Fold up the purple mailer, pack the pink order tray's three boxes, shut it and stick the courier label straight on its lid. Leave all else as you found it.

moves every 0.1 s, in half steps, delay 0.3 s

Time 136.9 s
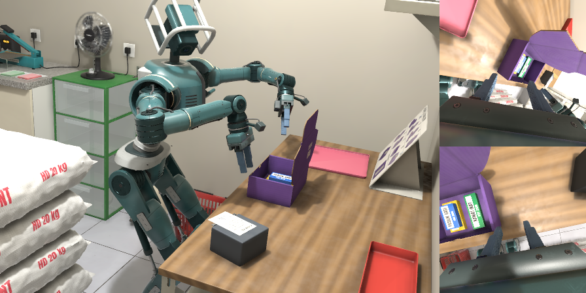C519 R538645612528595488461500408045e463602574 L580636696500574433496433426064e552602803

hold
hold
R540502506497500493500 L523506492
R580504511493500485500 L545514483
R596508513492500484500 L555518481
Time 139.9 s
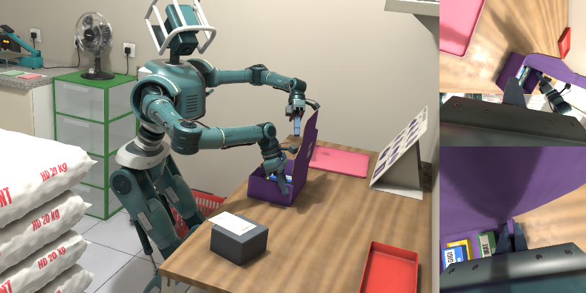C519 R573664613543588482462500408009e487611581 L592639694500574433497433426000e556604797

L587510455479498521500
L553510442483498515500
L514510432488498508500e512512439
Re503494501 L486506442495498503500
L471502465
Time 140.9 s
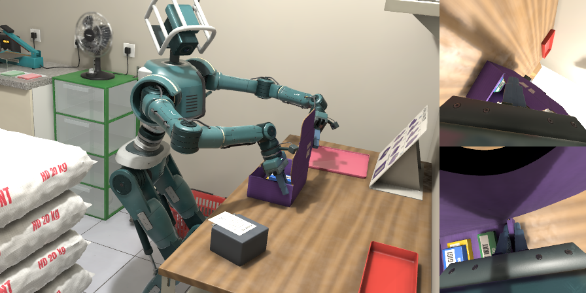C519 R573664613543588482462500407009e487610580 L605642675489557419512420442000e563614776

L446490492517492483500
L453496480518490481500
L461500469521488479500
L469502462522488476500
L478502457523490474500
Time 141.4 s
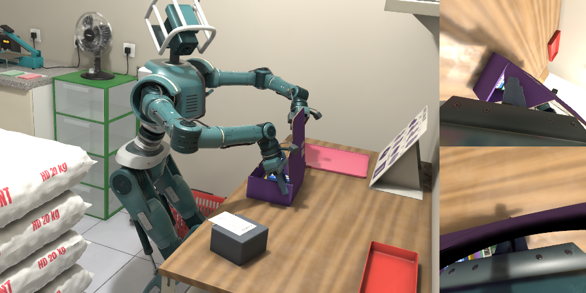C519 R573664614544588483464500407009e487610580 L591640677503568427507427432000e561605786

L485502458523492474500
L491502458523492474500
L498502459523492474500e498458419
L505500458520494473500e493462419
L516500453520496473500
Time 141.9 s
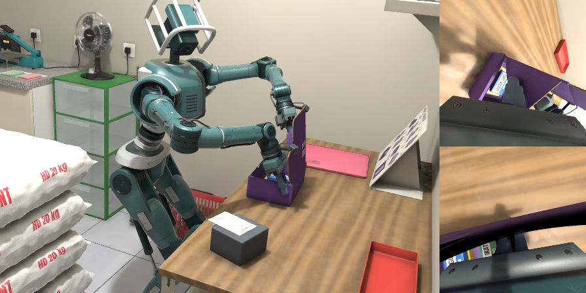C519 R573664613543588483463500407009e487610580 L585640666528578444499442419000e563591774

L525502449519496474500
L526502457510498484500
L526500470
L517500485
L506500493
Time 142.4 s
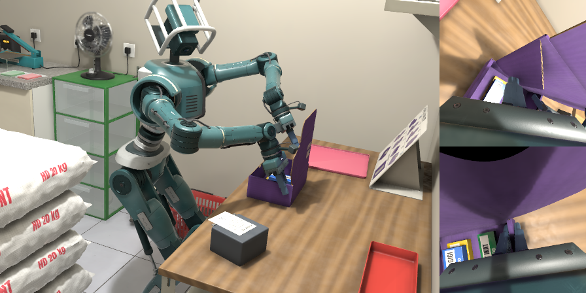C519 R573664613543588482461500408009e487611580 L588640654550577461491460409000e561582751

hold
hold
hold
hold
hold
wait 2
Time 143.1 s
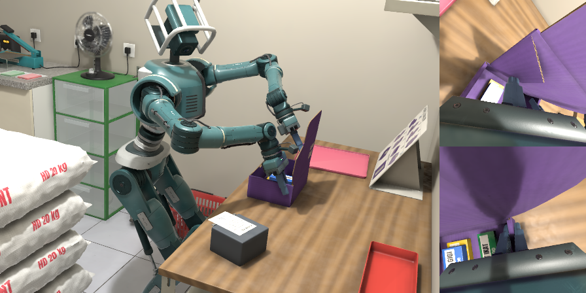C519 R573664613543588482461500408009e487611581 L591640652550577461491460409000e561583747

L499500503
L485500525505506502500
L474500548511512506500
L477502559513514509500
L489502562513516509500
L506500565513516509500
L512502567514516511500
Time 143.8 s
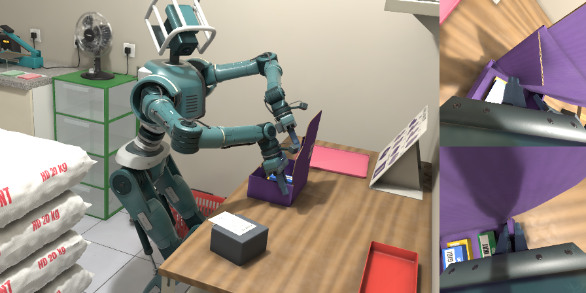C519 R573664613543588482461500408009e487611581 L589640655548579462489462408000e561582751

L486508560518516509500
L455514550523516507500
L439516544527516505500
L442516540526516503500e494480501
L467510524516510501500e495484498
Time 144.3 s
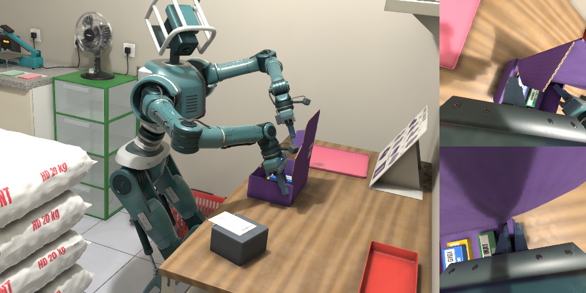C519 R573664613543588482462500408009e487611581 L586641674534588467476474406000e561581766

L490504507
hold
L500500500
R500504500500500500526 L500500500500500500540
L500500500500500500540
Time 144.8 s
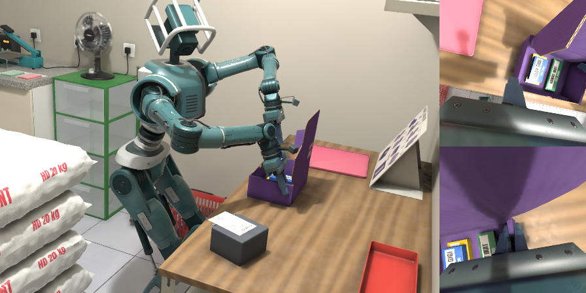C519 R573664613544588482462500408009e487611581 L574644682529594479466490406000e560578767

L502500499500500500540
R502498499 L500500500500500500538
hold
hold
hold
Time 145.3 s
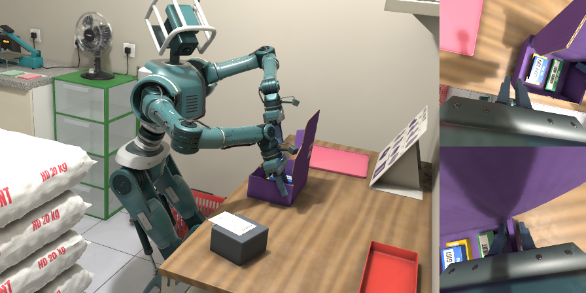C519 R573665614544588482462500408031e487611581 L575644682529594479466490406016e560578767

hold
R496494502 L498504496
R485464509 L486522484511506499500
R470432516503502501500 L478544471522512499500
R462426509511504499500 L490556474517508499500
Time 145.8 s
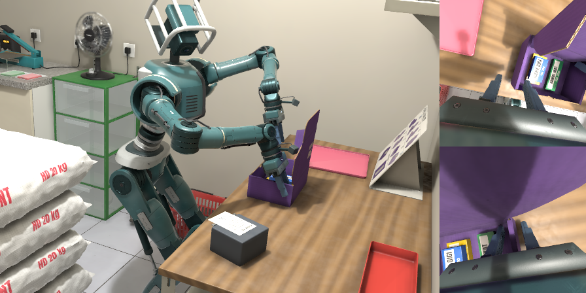C519 R573664613544588482462500408035e487611581 L574644682529594479466490406045e560578767

R462438498520504500500 L508562485
R468458488527504501500 L516562492
R475476479530506499500 L515556495
R479486474532506498500 L509534496
R481488474532506498500
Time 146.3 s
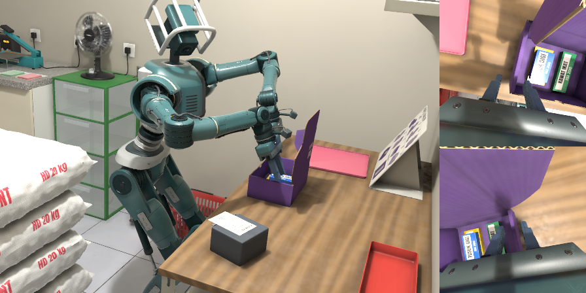C519 R565649615544589488460507409035e481606578 L573656677528595488461500408045e561582755

R481488474532506498500
R481488474532506498500
R481490474533506500500
R481488474532506498500
R481488474532506498500
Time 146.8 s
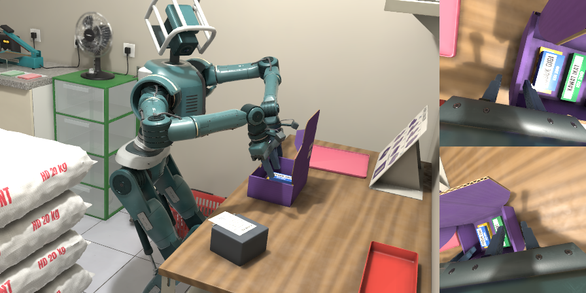C519 R559644609544589513455534417035e465606574 L575664676528595488462500408045e563587754

R481488474532506498500
R481488474532506498500
R482486475530506499500
R489492485518504500500
hold
